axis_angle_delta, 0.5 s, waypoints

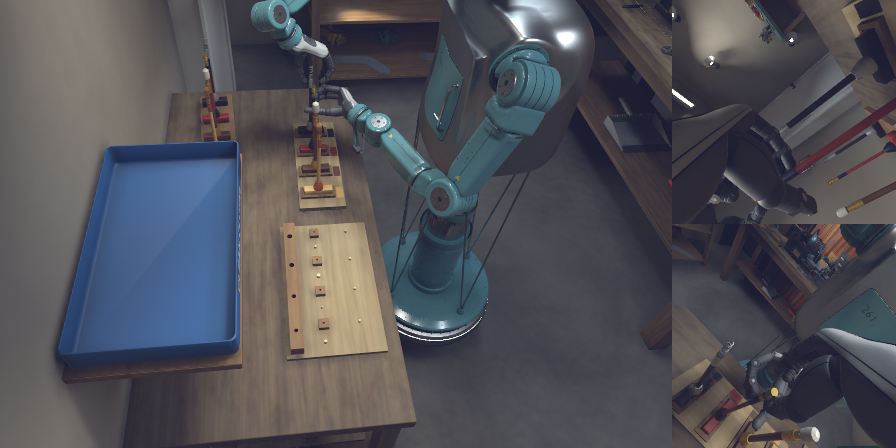R 437 -122 277, 0 0 -100, -99 -14 0, 31, tips 15 24 124, 24 70 126, 6 70 125. L 438 -138 203, 97 -26 0, 26 96 -11, 27, tips 15 3 124, 20 -38 112, 5 -40 110. Base. Camera 536 1050 1104, -10 -63 -77, -99 11 4

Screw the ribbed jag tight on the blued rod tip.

right position: 0.1 0.1 0.0; rotation: -0.63 -0.64 -0.44 0.2; gripper: 3.1; thumb: 0.0 0.1 0.0; index: 0.0 0.0 -0.1; middle: 0.0 0.0 0.0
left position: 0.0 0.1 0.0; gripper: 0.0; thumb: -0.1 -3.3 0.0; index: 0.0 0.0 -0.1; middle: 0.0 0.0 0.0
base: 0.0 0.0 0.0
